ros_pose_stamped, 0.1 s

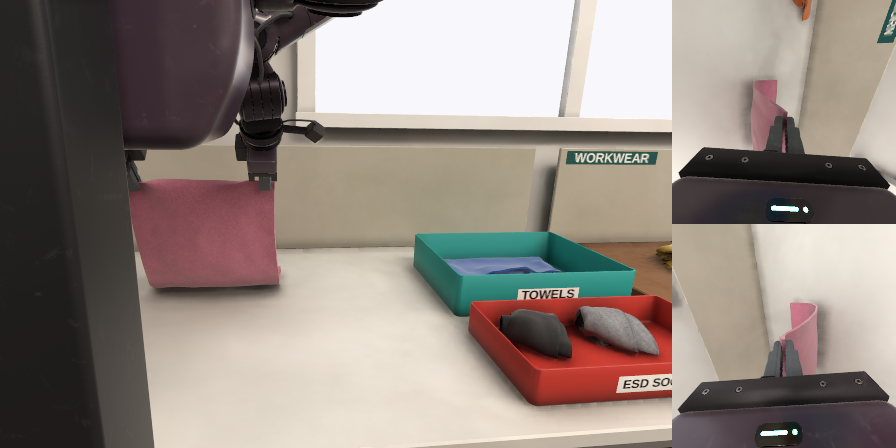R 440 -138 1082, 69 0 -72, -72 0 -69, 4. L 439 100 1081, 69 -1 -72, 72 0 69, 4. Base. Camera -374 -174 1210, 96 -12 -25, -12 -99 2
right_pose: {position: {x: 0.4398, y: -0.1380, z: 1.0816}, orientation: {x: -0.656, y: 0.656, z: -0.263, w: 0.265}}
right_gripper: {position: 0.0041}
left_pose: {position: {x: 0.4391, y: 0.0995, z: 1.0812}, orientation: {x: 0.657, y: 0.655, z: 0.261, w: 0.265}}
left_gripper: {position: 0.0041}
base: {forward: 0.0000, left: 0.0000, turn_left: 0.000}

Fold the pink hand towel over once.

right_pose: {position: {x: 0.4066, y: -0.1380, z: 1.0555}, orientation: {x: -0.666, y: 0.666, z: -0.237, w: 0.237}}
right_gripper: {position: 0.0000}
left_pose: {position: {x: 0.4058, y: 0.1002, z: 1.0552}, orientation: {x: 0.668, y: 0.664, z: 0.237, w: 0.237}}
left_gripper: {position: 0.0000}
